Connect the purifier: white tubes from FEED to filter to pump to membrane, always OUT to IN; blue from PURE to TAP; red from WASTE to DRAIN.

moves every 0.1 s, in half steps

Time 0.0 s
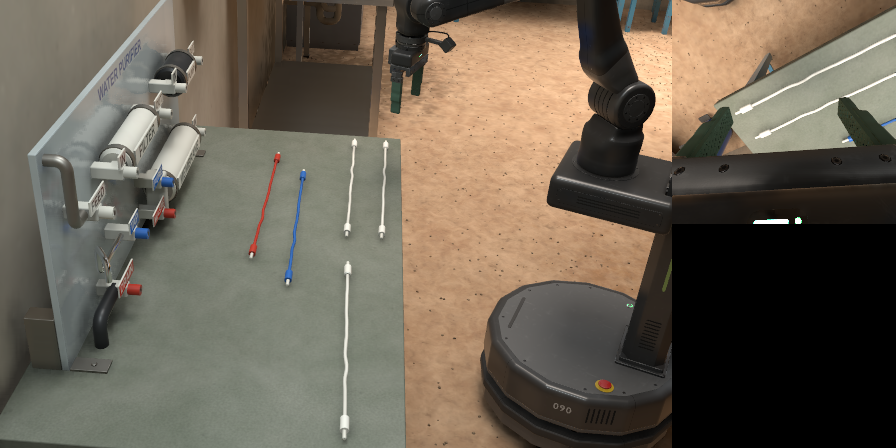C531 R549684683500600500456500410110e635593698

R503498501500500500460
R506494500502500504460
R513488495504498509460
R528474488510496518500
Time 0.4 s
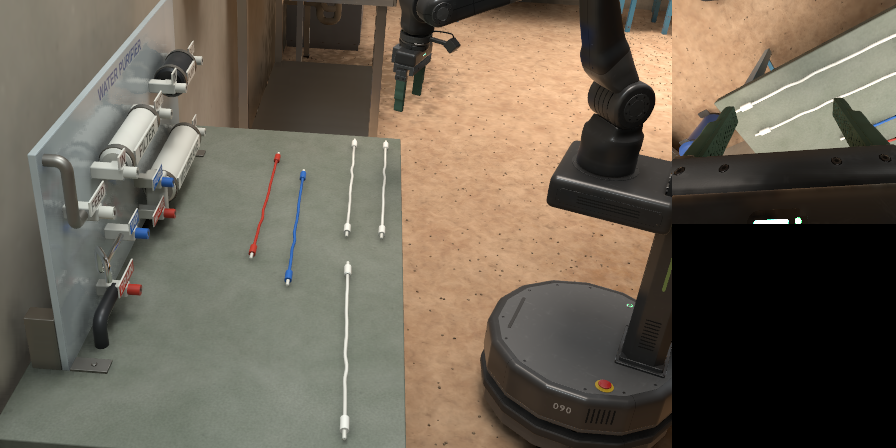C531 R550682682495600502457500410089e637592698

R542460480514494529460
R554446473519490540460
R563440469520488548470
R568436465519486551500
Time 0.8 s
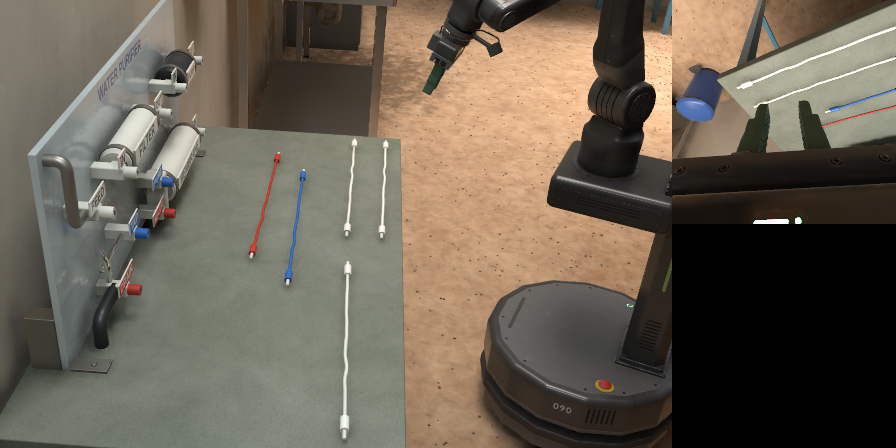C531 R562671676465592515464501407029e658584701

R571436464516486550500
R569436463514486548500
R565436464513486547500
R559442469511488541500
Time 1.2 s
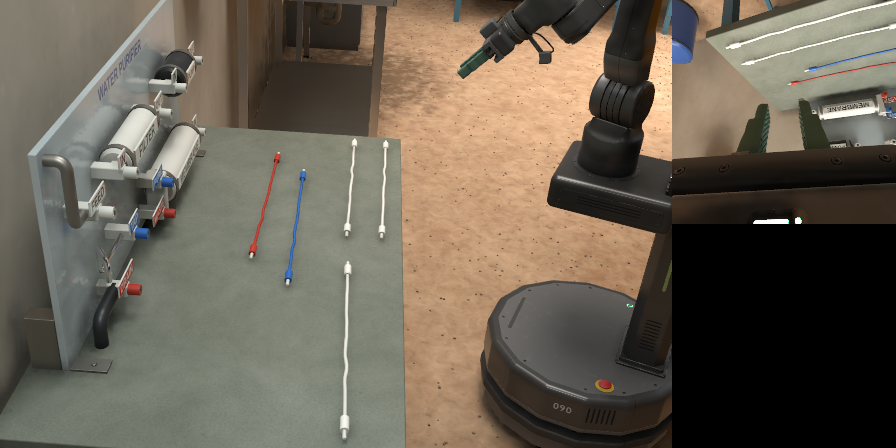C531 R577657668433572518474500404029e678580712

R549450473508490536500
R535464481506494526500
R521476489504496516500
R508488494501498508500
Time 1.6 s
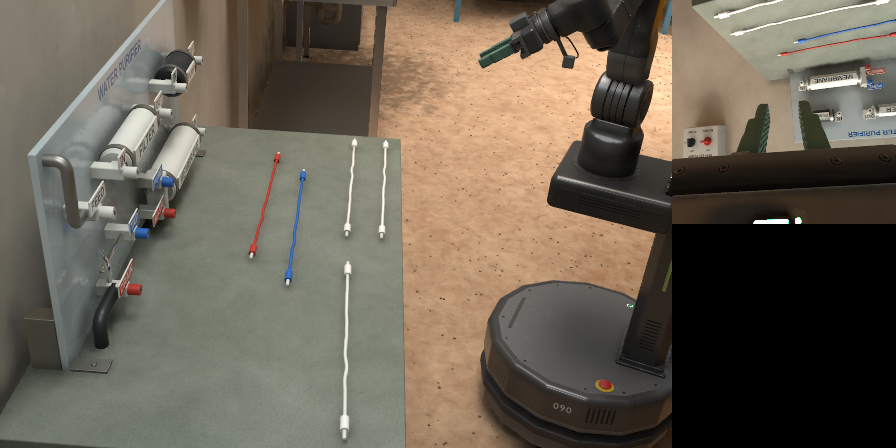C531 R584650664421559518478500402029e683580718

hold
R501500502
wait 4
R500498504
hold
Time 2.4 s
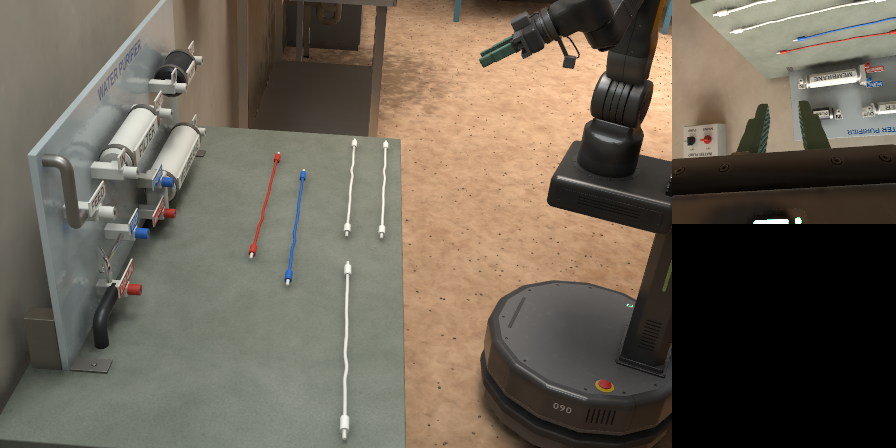C531 R584649664421558518478500402029e684580718

R499500503
hold
hold
hold
B500504500
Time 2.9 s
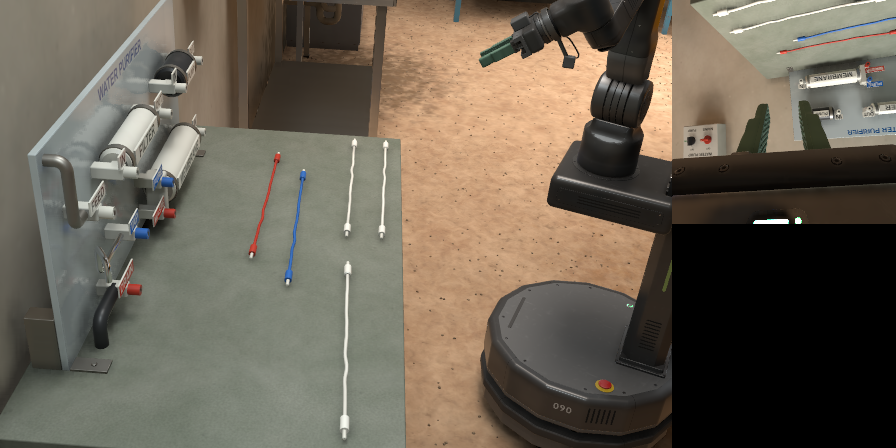C531 R584650664421558518478500402029e684580718

B501511500
B502519500
B503525500
B503532500
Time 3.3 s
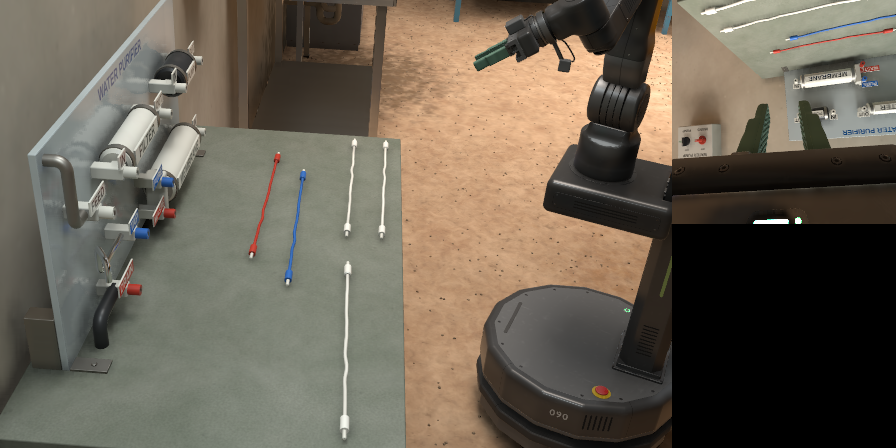C531 R580649656421558518478500402029e680580712

B504538500
B504544500
B505550500
B506555500
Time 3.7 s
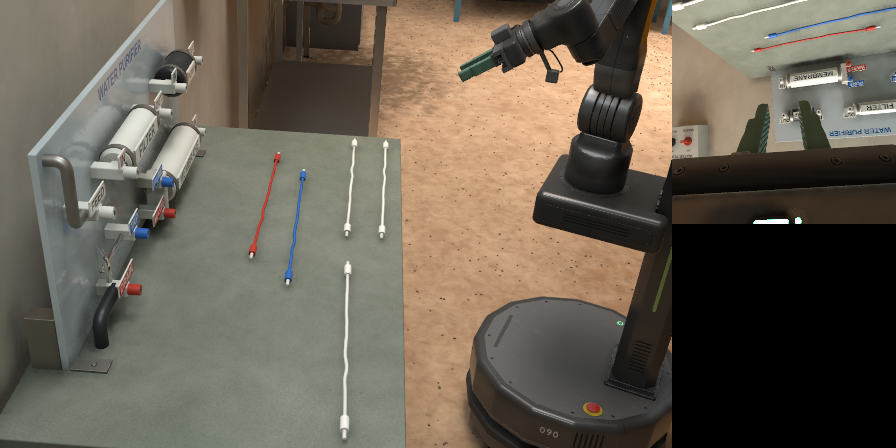C531 R569649639421558518478500402029e670580696

B506559500
B506562500
B506566500
B507569500
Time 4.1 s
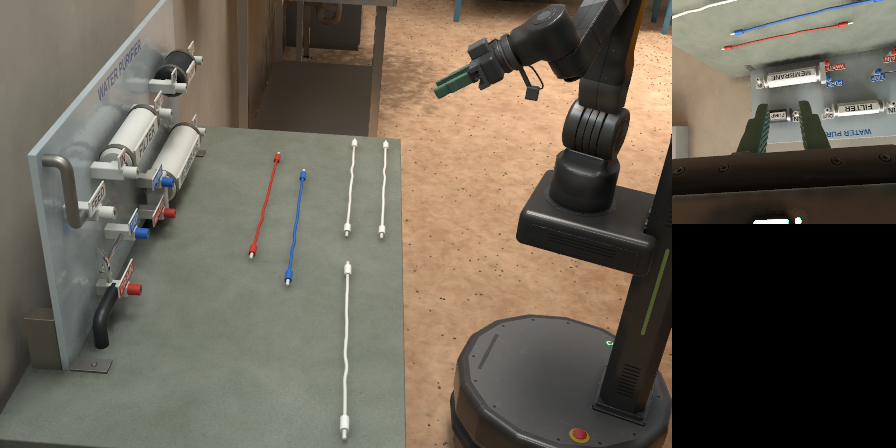C531 R554649615421558518478500402029e656580673

B507571500
B507571500
B507571500
B507571500
